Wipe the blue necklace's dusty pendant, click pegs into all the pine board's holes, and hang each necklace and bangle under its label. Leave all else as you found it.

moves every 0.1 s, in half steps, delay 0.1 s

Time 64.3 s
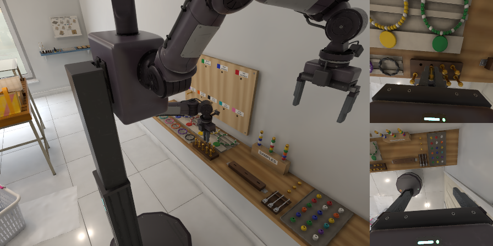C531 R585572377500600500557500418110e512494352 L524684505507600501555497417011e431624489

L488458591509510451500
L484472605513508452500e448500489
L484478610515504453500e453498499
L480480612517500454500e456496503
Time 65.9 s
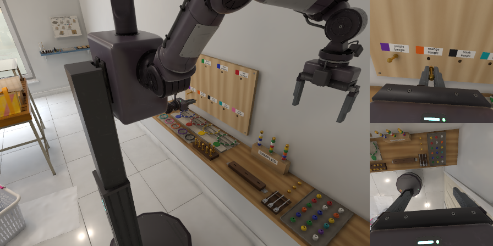C531 R584572377500600500557500418110e512494352 L509658587582504557557500418011e411624491

L513496517
L506498506
L500498500
hold
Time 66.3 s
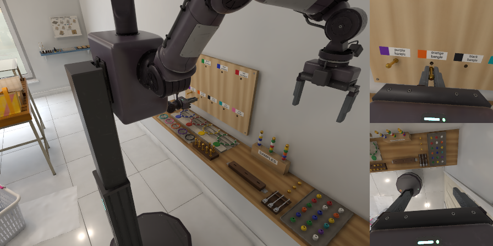C531 R584572377500600500557500418110e512494352 L513657591582500557557500418011e414624496

hold
L509498505
L519498512
L519498514
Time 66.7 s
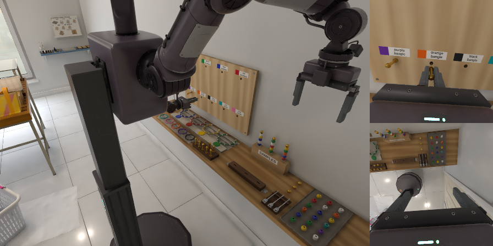C531 R584572377500600500557500418110e512494352 L514657592582500557557500418011e415624496

L513500513
L509498508
L506498506
L504498505
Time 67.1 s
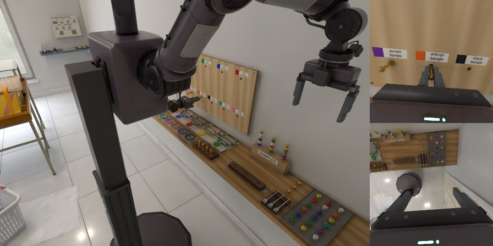C531 R585572377500600500557500418110e512494352 L518657594582500557557500418011e418624499

L502498504
hold
L499500502
hold
hold
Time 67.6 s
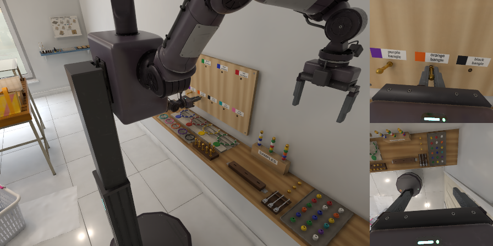C531 R584572377500600500557500418110e512494352 L519657595582500557557500418011e419623500

hold
hold
L506500506
L514500511
L521498515
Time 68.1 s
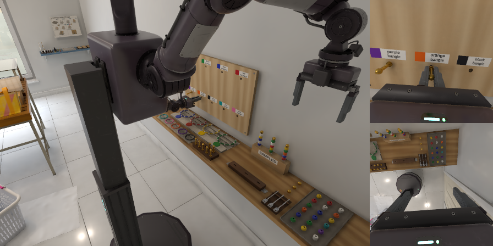C531 R584572377500600500557500418110e512494352 L519657596582500557557500418011e420623501

L523498519
L525496520
L522496518
L522496518
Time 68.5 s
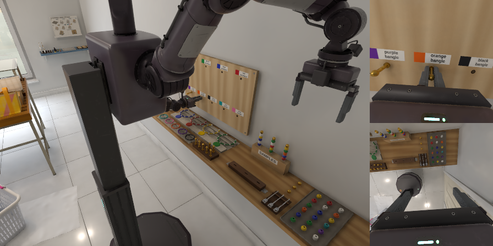C531 R584571377500600500557500418110e513494352 L521658597582500557557500418012e423622504

L520496517
L507496507
L496496500
L495496497
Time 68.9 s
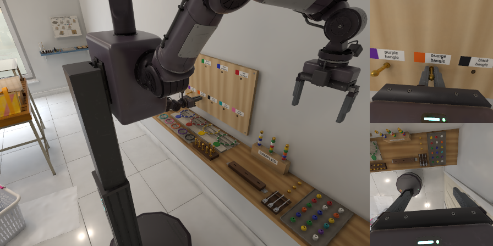C531 R584572377500600500557500418110e513494352 L521658597582501557557500418011e423623503

hold
hold
hold
L499496497501500498513
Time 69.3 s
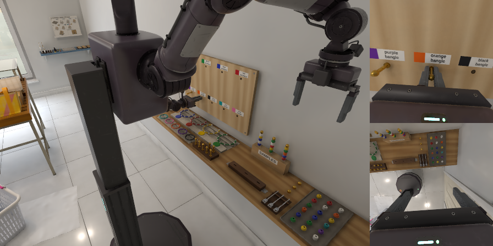C531 R585572377500600500557500418110e512494352 L521658597582501557557500418011e422623502

hold
hold
L497496498
L490500496
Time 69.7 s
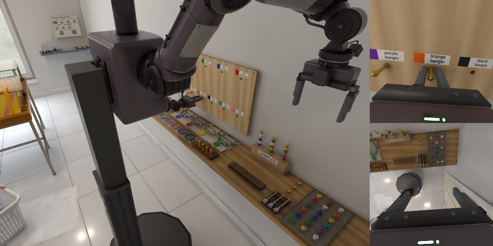C531 R584572377500600500557500418110e512494352 L521657597582500557557500418024e422623502

L473500483
L453502462496502502497
L448510428485508512500
L459518399475514525500e435500429
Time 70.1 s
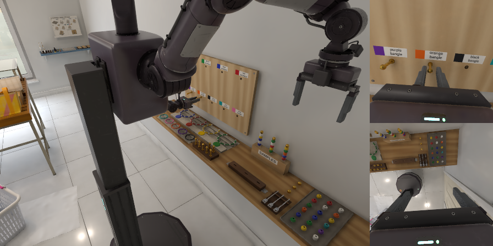C531 R585572377500600500557500418110e512494352 L514658590583503556556499417025e416624497

L489526385467518534500
L515530385462518542500
L527532385463516545500
L528530386464514546500
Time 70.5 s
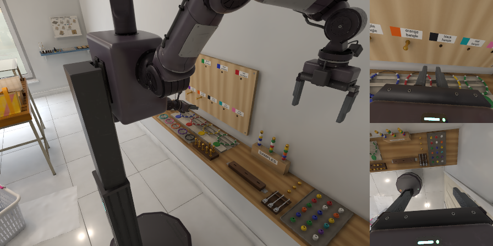C531 R584572377500600500557500418110e512494352 L513664565583540539546491412021e405623484

L524528385464512546500
L521526386467510546500
L520524388471506548500
L522522389473504547500
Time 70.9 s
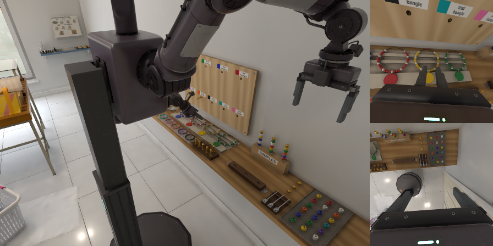C531 R584572377500600500557500418110e513494352 L519670540565574519544484412021e408624480

L521522391477502549500
L519520397479500548500
L516514406486496545500
L515510415493494542500
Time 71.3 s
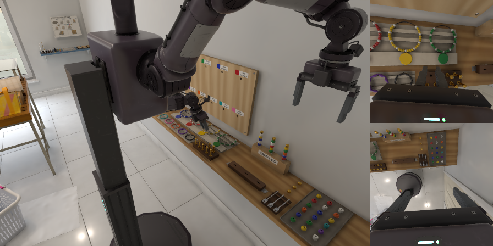C531 R585572377500600500557500418110e513494352 L524674516534594504549486414021e419625482

L512510427496492540500
L509510440498490537500
L506516452496494526500
L503524464493498515500
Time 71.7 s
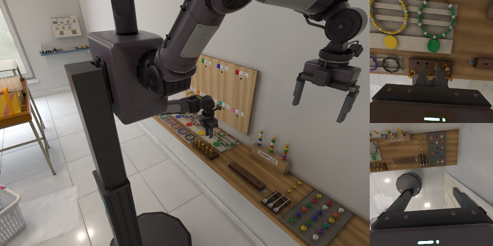C531 R585572377500600500557500418110e512494352 L527677500505600504557500418021e433623489

L499526478493500507500
L498518492
L498510499
L497502501500500500500
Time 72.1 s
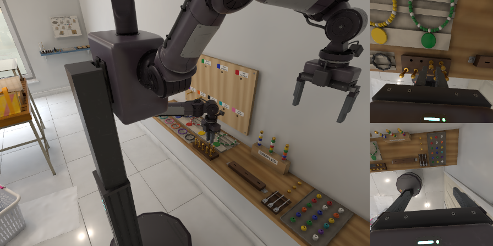C531 R584572377500600500557500418110e512493352 L528682496500600500557500418021e437622487

hold
hold
L499522502
L497546501
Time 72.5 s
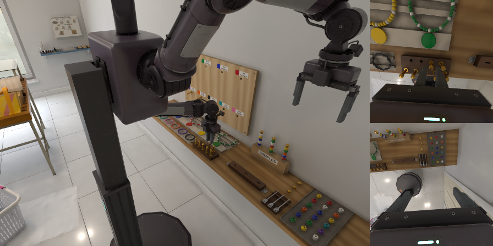C531 R584572377500600500557500418110e512493352 L528683496500600500557500418021e438622487

L497552501
L497546501
L497526501
hold
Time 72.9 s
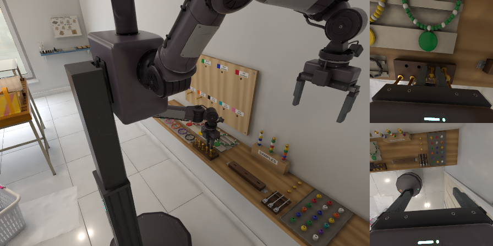C531 R585572377500600500557500418110e512493352 L528694496500600500557500418021e439622488

L498498499
L497498501500500500479
hold
hold
hold
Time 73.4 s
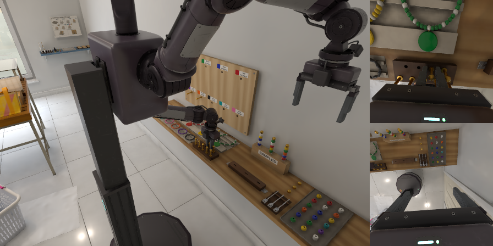C531 R584572377500600500557500418110e512494352 L528694496500600500557500418014e439622488

hold
hold
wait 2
L498474499501500498500
L499446502501502494500
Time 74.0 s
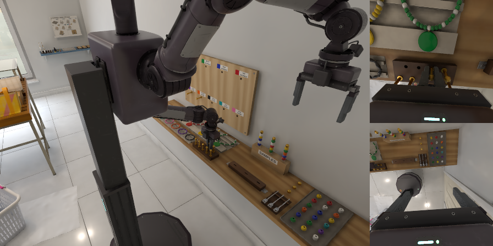C531 R585572377500600500557500418110e512494352 L528693496500600500557500418011e439622488

L500426514501506479500
L503420530504508463500
L502436553506508452500
L500458573508506449500
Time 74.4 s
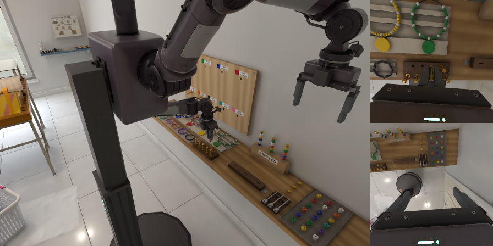C531 R585572377500600500557500418110e512493352 L529677501520598502552491415011e430624487

L497474585513504449500
L496478589514502450500e438500497
L496478589519498451500e443498505
L494476590521496452500e448496508
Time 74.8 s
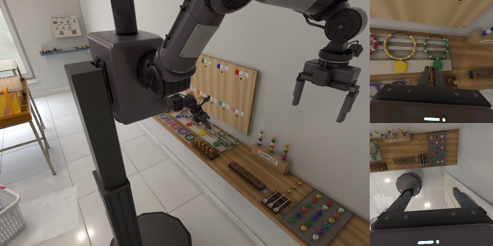C531 R584572377500600500557500418110e512494352 L529672520556582510544481413011e415625484

L491474591525492452500
L490472588528490454500
L489472587533488454500
L487472586535484456500
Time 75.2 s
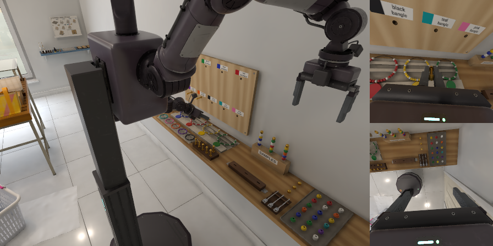C531 R584572377500600500557500418110e512494352 L528666540579555528543483411011e404623486

L487472579536482461500
L487474570537482464500
L489474564538480469500
L493476557535480474500
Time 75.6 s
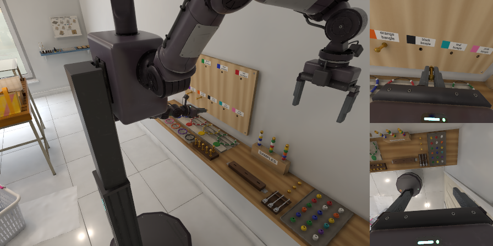C531 R584572377500600500557500418110e513494352 L525661557585519549551494414011e403623486

L507482546523488481500
L515490537512496488500
L516494527504500493500
L514496516
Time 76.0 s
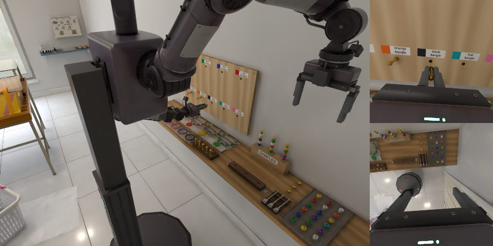C531 R585572377500600500557500418110e512494352 L527658566582501557557500418011e411624488

L506498506
L499498502
L497498501501500498500
hold
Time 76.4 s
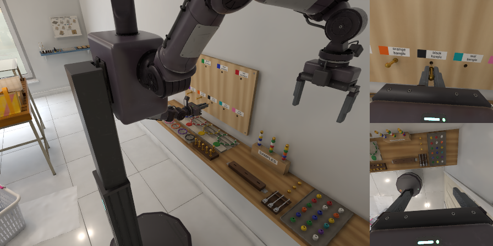C531 R584572377500600500557500418110e512494352 L529657568582500557557500418011e413625490

hold
L509498505
L516498512
L516498512
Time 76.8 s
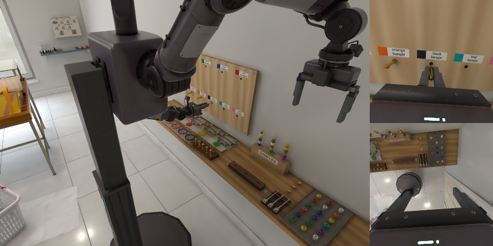C531 R584572377500600500557500418110e512494352 L531657569582499557557500418011e414625491

L513498510
L509500508
L507498507
L504500505
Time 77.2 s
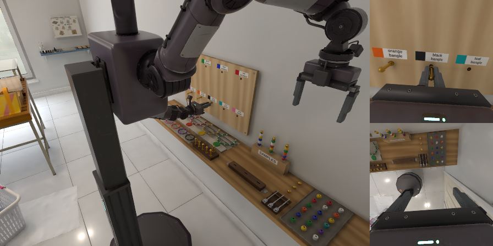C531 R585572377500600500557500418110e512494352 L534657571582500557557500418011e418625493

L502498504
L501498503
hold
L499498502
hold
L499498502
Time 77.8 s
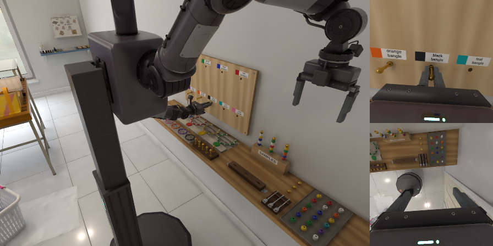C531 R584572377500600500557500418110e512494352 L535657571582500557557500418011e419624493

L506498506
L513498510
L520498517
L523498519
